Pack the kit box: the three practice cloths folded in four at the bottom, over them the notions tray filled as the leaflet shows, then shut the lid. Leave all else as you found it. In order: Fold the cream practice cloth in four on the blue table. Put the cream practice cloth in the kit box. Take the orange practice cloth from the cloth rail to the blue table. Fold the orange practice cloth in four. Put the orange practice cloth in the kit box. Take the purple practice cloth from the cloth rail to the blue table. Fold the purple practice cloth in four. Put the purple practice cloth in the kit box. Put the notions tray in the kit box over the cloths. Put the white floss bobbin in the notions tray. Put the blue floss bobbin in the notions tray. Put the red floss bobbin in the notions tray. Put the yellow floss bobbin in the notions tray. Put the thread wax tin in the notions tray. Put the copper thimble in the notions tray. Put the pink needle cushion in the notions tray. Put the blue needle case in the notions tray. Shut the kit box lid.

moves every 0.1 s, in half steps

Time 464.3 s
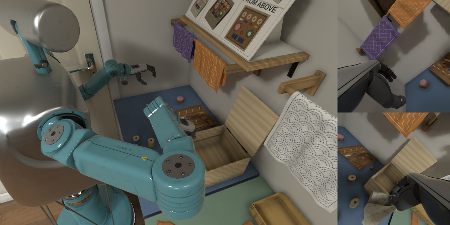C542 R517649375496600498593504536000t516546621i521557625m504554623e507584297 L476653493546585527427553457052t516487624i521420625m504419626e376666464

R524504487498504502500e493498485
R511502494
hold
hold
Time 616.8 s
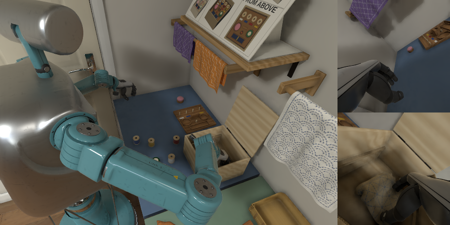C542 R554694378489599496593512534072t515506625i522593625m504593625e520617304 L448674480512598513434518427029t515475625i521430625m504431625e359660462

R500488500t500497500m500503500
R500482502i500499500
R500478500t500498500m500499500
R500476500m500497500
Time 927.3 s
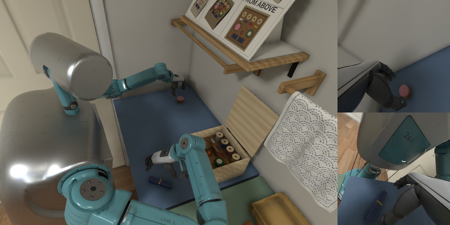C542 R496678361500600500405500533096t515487623i521605624m504606626e529636286 L519674494510599510429514431061t515491624i521415625m504415625e428655470

L504506507498500500500
L505512513498500502500t500502500i500498500m500498500
L508518519497502503500i500499500
L509526523495502505500t500502500i500498500m500498500
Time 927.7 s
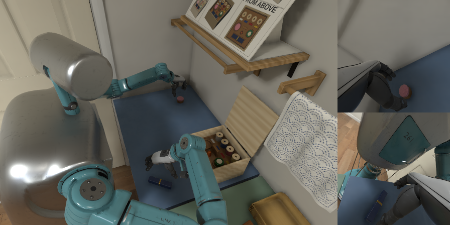C542 R496678361500600500405500533096t515488623i521605624m504606626e529636286 L520677496509599508429512431064t515493624i521413625m504413625e429655469

L509530523495502505500
L509532521497502505500
L509530521497502503500t500501500m500499500
L508532519497502503500
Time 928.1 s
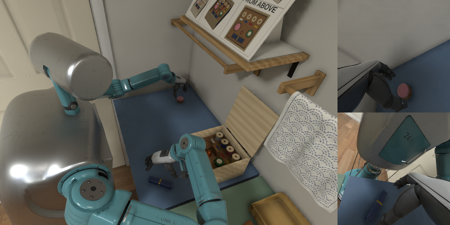C542 R496678361500600500405500533096t515488623i521605624m504606626e529636286 L521683501505600505427507432067t515494624i521412625m504412625e432655469

L507534515497502503500
L506536511497502503500t500499500i500501500
L504536507498502502500t500494500i500504500m500502500
L500536502t500498500i500503500m500503500
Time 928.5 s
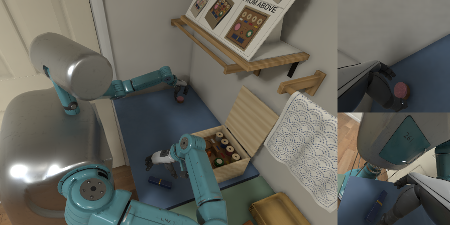C542 R496678361500600500405500533096t515488623i521605624m504606626e529636286 L523690503503600502426504433065t515493624i521413625m504412625e434655467

L500530500t500494500i500505500
L500520500t501482498i500512499m500507499
L500508500500500500500t500496500i500503500m500502500
Lt500506500i500496500
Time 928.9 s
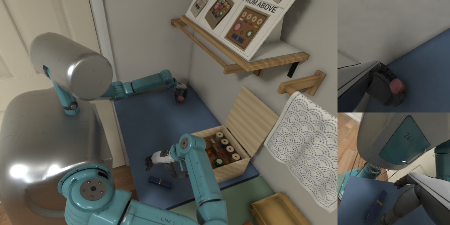C542 R496678361500600500405500533096t515488623i521605624m504606626e529636286 L523695503503600503426504433045t516481624i521423625m504418625e433657466

hold
Lt500506500m500499500
Lt500499500i500501500m500501500
Lt500497500m500501500
Lt500492500i500505500m500503500
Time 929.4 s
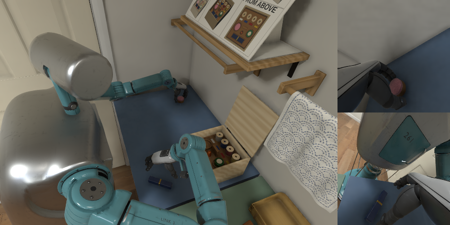C542 R496678361500600500405500533096t515488623i521605624m504606626e529636286 L523695503503600503426504433056t515489624i521417625m504417625e433656466

Lt500498500i500502500m500501500
Lt500492500i500505500m500503500
Lt500499500i500503500m500503500
Lt500498500i500502500m500501500
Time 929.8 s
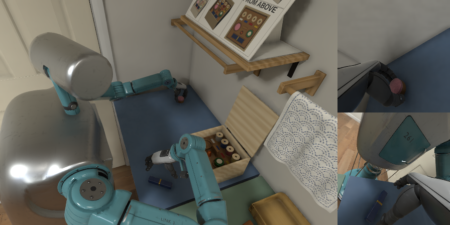C542 R496678361500600500405500533096t515488623i521605624m504606626e529636286 L523695503503600503426504433046t515482624i521422625m504420625e433656466

Lt500493499i500506500m500504500
Lt500499500i500501500m500501500
Lt500495499i500504499m500503499
Lt501490498i500507499m500504499
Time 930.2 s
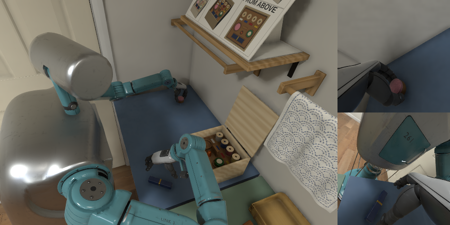C542 R496678361500600500405500533096t515488623i521605624m504606626e529636286 L523695503503600503426504433042t515480624i521424625m504422625e433656466

Lt501486497i500509499m500505499
Li500509499
Lt501486497i499511498m500505499
hold
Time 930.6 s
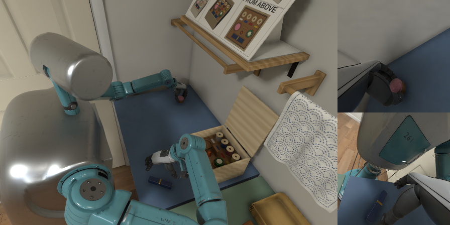C542 R496678361500600500405500533096t515488623i521605624m504606626e529636286 L523695503503600503426504433037t515478624i521426625m504425625e433656466

hold
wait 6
Ri500501500
Rt500497499i500505498m500502499
Rt500489495i500514493m500509495
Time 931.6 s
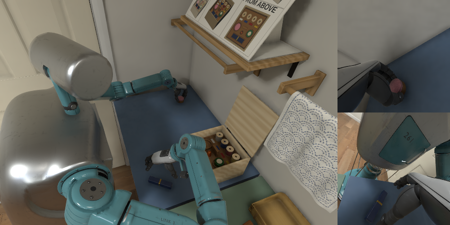C542 R496678361500600500405500533096t515487623i521607624m504607625e529636286 L523695503503600503426504433037t515478624i521426625m504425625e433656466

Rt499482489i500518488m500515490
Rt501481487i500516488m500515489
Rt500487489i500512489m500515488
hold
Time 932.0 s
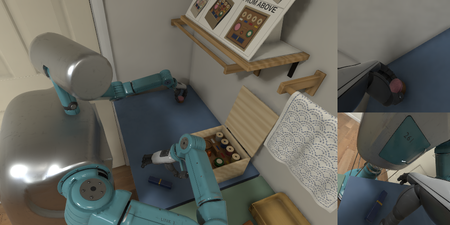C542 R496678361500600500405500533096t515466610i522627610m504625613e529636286 L523695503503600503426504433037t515478624i521426625m504425625e433656466

hold
Rt497499498
R500502500t500500499i500499500m501500500
R498508498t501503501i500497502m500498501
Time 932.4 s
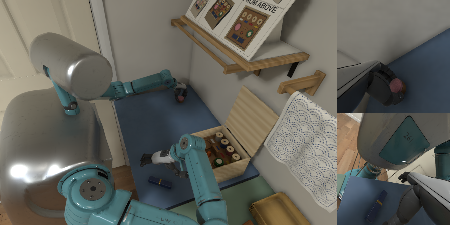C542 R496678361500600500405500533096t514464607i522629607m504630609e529636286 L523695503503600503426504433037t515478624i521426625m504425625e433656466

R493514497t502502502m500497502
R491520498t501504504i500496504m500496504
R491526498498498500500m500496504
R495530497t500503503i500496504m500496504
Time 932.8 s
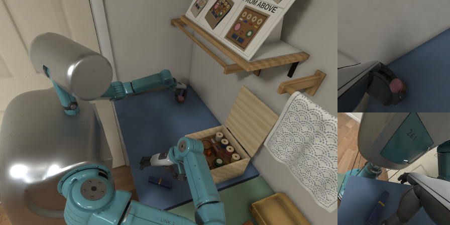C542 R495682360500600500405500532096t516468610i521625611m504626612e528638286 L523695503503600503426504433037t515478624i521426625m504425625e433656466

R498530498t500503503i500495504m500495504
R498530500t500503503i500495504m500495504
R498528500t500503502i500495504m500495504
R500522500t499503502i500496503
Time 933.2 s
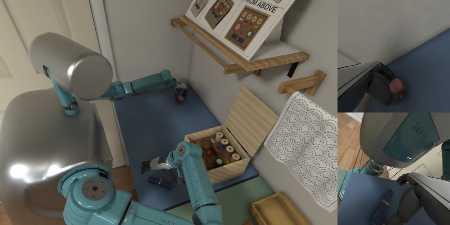C542 R494688360500600499405500532096t516472614i521619616m504620617e527641286 L523695503503600503426504433037t515478624i521426625m504425625e433656466

R500514500m500498501
R500508500t500503501
R500502500t500502501m500499500
Rt500502501i500497501m500498501
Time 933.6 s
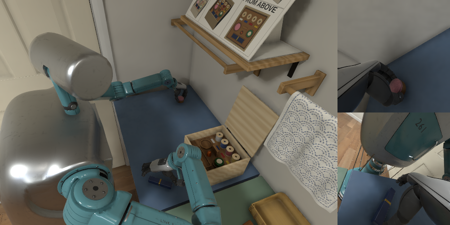C542 R494690360500600499405500532096t515476616i521617618m504617619e526642286 L523695503503600503426504433037t515478624i521426625m504425625e433656466

Ri499500500m500500501
Ri500500501
R500504500t500501501i500501500m500499500
R500508500502500500500t500500501i500498501m500498501
R500514500t500502501i500497501
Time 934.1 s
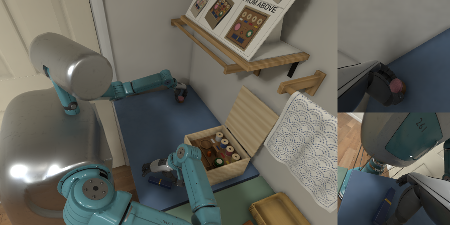C542 R494691360500600500405500532096t515477617i521616619m504616620e526642286 L523695503503600503426504433037t515478624i521426625m504425625e433656466

R500518500t500504502i500495503m500498501
R500520500t500501500i500498501m500498501
R500518500t500501500
R500514502t500505502i500497501m500497501
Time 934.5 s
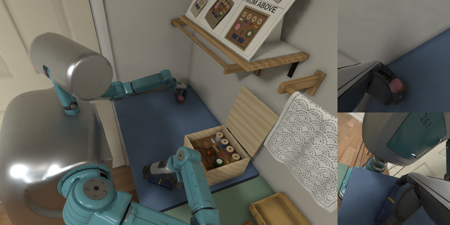C542 R494695360500600500405500532096t515479618i521612620m504614621e525644286 L523695503503600503426504433037t515478624i521426625m504425625e433656466

R500510502t500503502i500499501m500498501
R500506500t500502501i500498501
Rt500506502i500495502m500497501
Rt500501500i500499500m500501500
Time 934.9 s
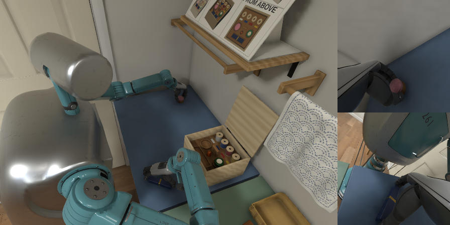C542 R494696360500600500405500532096t515485621i521608622m504611622e525645286 L523695503503600503426504433037t515478624i521426625m504425625e433656466

Rt500504501i500497501m500499500
Rt501496499i500503499m500501500
Rt501499501i500501501m500498502
Rt500498500i500502499m500500501
Rt500507502i500495501m500497501
Rt500502500i500496501m500498500
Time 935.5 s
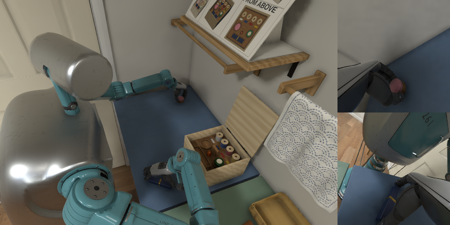C542 R494696360500600500405500532096t515485621i521607624m504610623e525645286 L523695503503600503426504433037t515478624i521426625m504425625e433656466

Rt500498500i500498501m500496502
Rt500502501i500497501m500499500
Rt500510503i500494502m500498500
Rt500517504i500491503m500497500
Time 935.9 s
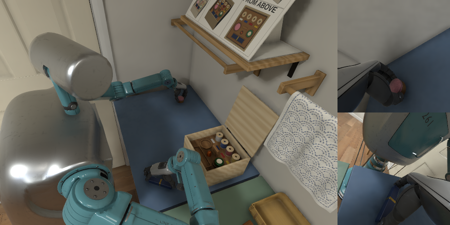C542 R494696360500600500405500532096t515485622i521605625m504607624e525645286 L523695503503600503426504433037t515478624i521426625m504425625e433656466

hold
Rt500514503i500488503m500497501
hold
Rt501513503
Ri499489503
hold
Rt501509502i499492502m500501500
Rt501512502i499489503m500499500
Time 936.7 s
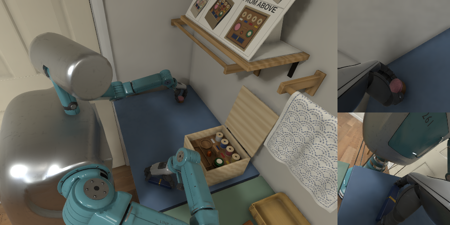C542 R494696360501600500405501532096t515488623i521605624m504605625e525645286 L523695503503600503426504433037t515478624i521426625m504425625e433656466

Rt501513502
Rt501512502i499487503m500497500
Rt500510502i499485504
hold
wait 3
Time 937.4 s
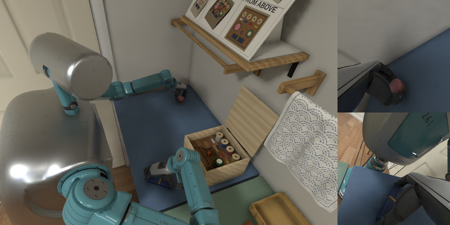C542 R494696360501600500405501532096t516489623i521606624m504605624e525644286 L523695503503600503426504433037t515478624i521426625m504425625e433656466

R502494500 L500486498
R502486500 L499468496
R500474500500502502500e508484498 L501446487
R500466500500504502500 L501436477
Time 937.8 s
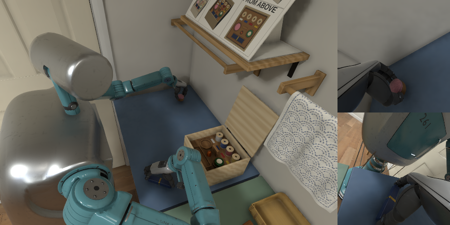C542 R494693360500600500405500532096t516489623i521606624m504605624e526643285 L522689502503600503426504433037t515478624i521426625m504426625e433655467

R504466501500508500500 L505438464
R506468501500514500500 L506446454498502500500
R508472500500516502500 L510456443498504500500
R510476500500514502500 L511462438
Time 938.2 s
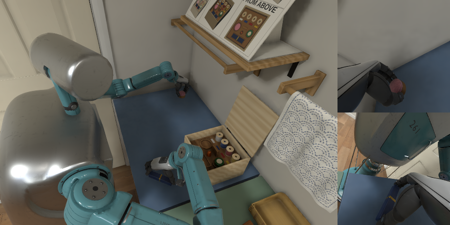C542 R495687360500600500408500540096t516489623i521606624m504605624e527640283 L524677493503600502425504434037t515478624i521427625m504426625e435654468

R510478500500514500500 L511468436500502502500
R510478500500514500500 L511470434500504502500
R510478500500516500500 L510470432e521494491
R508478500500516502500 L511472434500504500500
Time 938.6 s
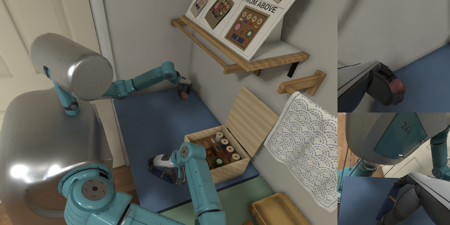C542 R498682360500600500413499550096t516489623i521606624m504605624e527637281 L526670479502600503424504435036t515478624i521427625m504426625e439653466

R508480500500516500500 L512474432498506500500
R508482500498516500500 L514474432498508500500
R508482500500514500500 L514476432500506500500
R508482500500514500500 L514476434500506500500t501489499i500507499
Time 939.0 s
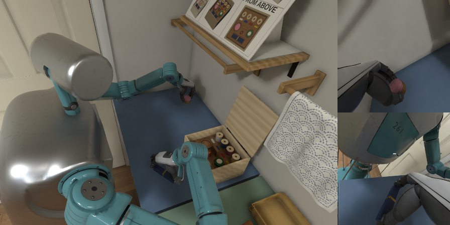C542 R499678360499600500419499559096t516489623i521606624m504605624e527635278 L528665464503600502421503439036t515478624i521427625m504426625e445653462

R508482500500516500500t499510502m500497501 L516478431500506500500t501492499i500506499m501503499
R508484500500516500500 L516480431500506500500t501491499
R506484499500516500500 L516484431500506500500
R506484501500516500500 L516486431498506500500
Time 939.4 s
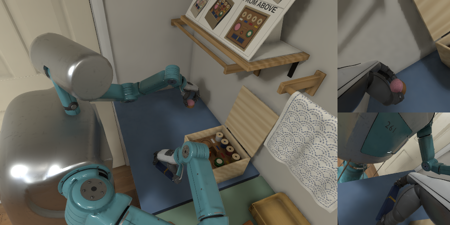C542 R501674360499600500427499568096t515488623i521605624m504605625e526633276 L532661450503600502419504442036t515478624i521428625m504425624e452652457

R508486500500516500500 L518490429498506500500
R508486500500514500500 L518494429500508500500
R508486500500514500500 L518496429500508500500
R506486501500514500500 L520496430500508500500e530482477
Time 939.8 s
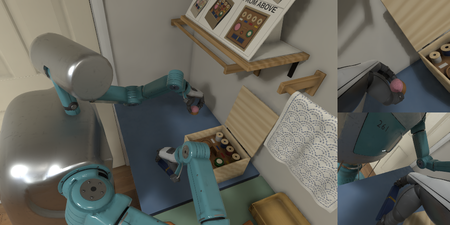C542 R503671360499600500435500576096t515488623i521605624m504605625e526632274 L535659435503600502416503446036t515478624i521428625m505425624e459652449

R506486501500516500500 L522496430500506500500e528468488
R508486500500516500500 L522498430500506500500t500489498i499507499m500505499e529460492
R506488501500514500500 L522498430500508500500t501488498i499508499e529460490
R506490501500514500500 L522500430500508500500t501486497i500509498m500506499e530460485
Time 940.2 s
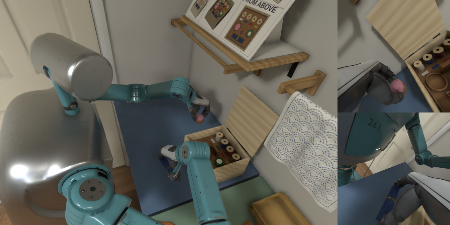C542 R504668360499600500443500582096t515488623i521605624m504604625e526630272 L540659420503600502413503451035t515477624i521429625m504426624e465644447

R506490501500514500500 L522500432500508500500t501486497e529460482
R504492499500512500500 L522502432500508498500e526462478
R502494500500510500500 L522512432500508498500e522478471
R502496502500508500500 L519524437500508498500
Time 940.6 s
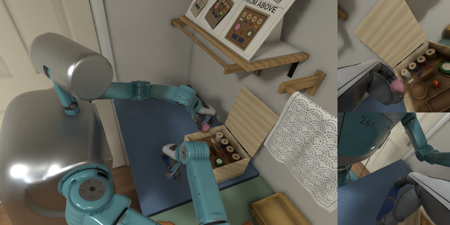C542 R505667360499600500451500587096t515488623i521605624m504604625e525629270 L544660405503600502410504456035t515477624i522428625m504426625e470637442

L515542454502506498500
R500498500500504500500 L508556472
R500500500 L503552487500502498500
L501538496
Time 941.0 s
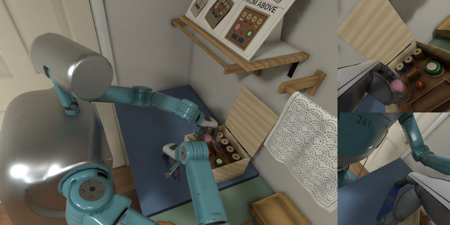C542 R505666361499600500454500589096t515488623i521605624m504604625e525629270 L546670398504600503409505458035t515477624i522427625m504427625e471641437

L500520500
hold
L500500500
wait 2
Rt501510502 L500500502496500501500
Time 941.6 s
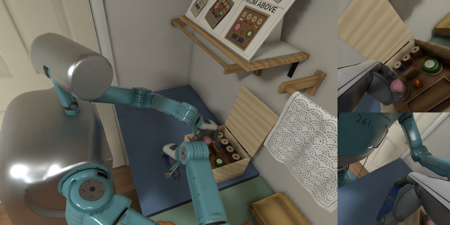C542 R505666361499600500454500589096t515488623i521605624m504604625e525629270 L546672398505600503409506459035t515477624i522427625m504427625e470643437

L501502504490500502500
L501504504489500504500
L501506504489500504500
L500508502490500502500
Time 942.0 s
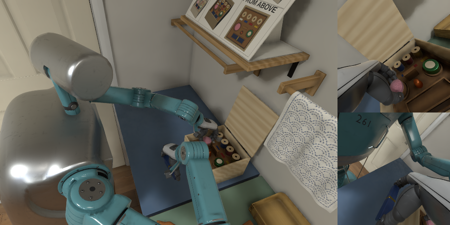C542 R505666361499600500454500589096t516488623i521605624m504604625e525629270 L547673399502600495409500458035t515477624i522427625m504427625e469644438

L500510502
L500510500
L500508500
L500508500
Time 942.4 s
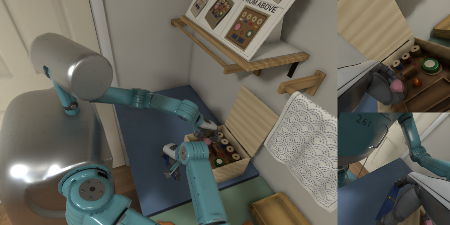C542 R505666361499600500454500589096t516488623i521605624m504604625e525629270 L547675399502600493409499458035t515477624i522427625m504427625e469645438

L500508500
L500508500
Rt499510502 L500500500
hold
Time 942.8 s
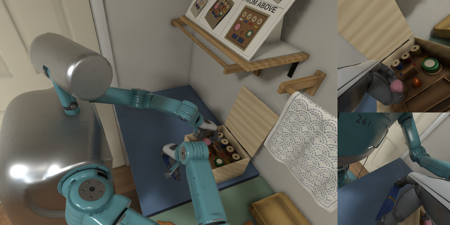C542 R505666361499600500454500589096t516488623i521605624m504604625e525629270 L547675399503600493409500458035t515478624i522428625m504427624e469645438

Lt502485497i499510498
hold
hold
hold
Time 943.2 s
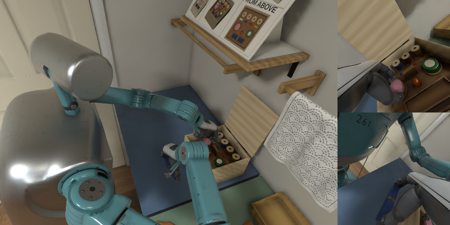C542 R505666361499600500454500589096t515488623i521605624m504604625e525629270 L547675399502600493409499458035t516478624i521428625m504427624e469645438

Lt501489498i499508499m500503500
Lt500496500i500503500m500501500
Lt500501500i500499500m500499500
Lt500501500m500499500
Lt500501500i500498500m500498500
Lt500501500
Lt500502500i500498500m500498500
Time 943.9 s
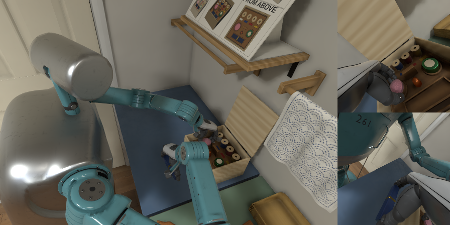C542 R505666361499600500454500589096t515488623i521605624m504604625e525629270 L547675399502600493409499458040t515480625i521425625m504424625e469645438

Lt500503500i500497500m500497500
Lt500505500i500498500m500499500
Lm500499500
Lt500502500i500499500
hold
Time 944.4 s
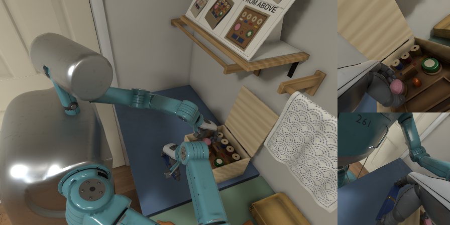C542 R505666361499600500454500589096t515488623i521605624m504604625e525629270 L547675399502600493409499458047t515485625i522422625m504422625e469645438

Lm500499500
hold
L500498500
L500492500
L498486498
L498478498
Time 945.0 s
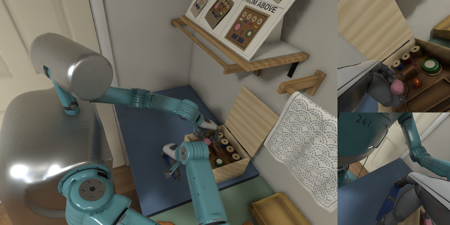C542 R505666361499600500454500589096t515488623i521605624m504604625e525629270 L546674399502600493409499458048t515485625i522422625m504421625e469645438

L498472498
L498462498
L498456500
L499456504506500499500
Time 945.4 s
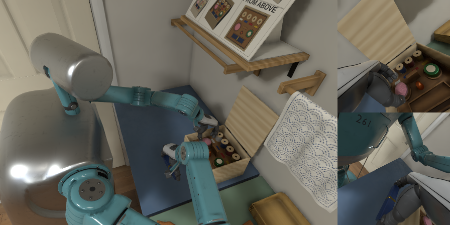C542 R505666361499600500454500589096t515488623i521605624m504604625e525629270 L546666399502600493409499458048t515485625i522422625m504421625e470642438

L498458509510500498500
L497452517515500493500
L498444527516500488500m500501500
L496446540515500485500
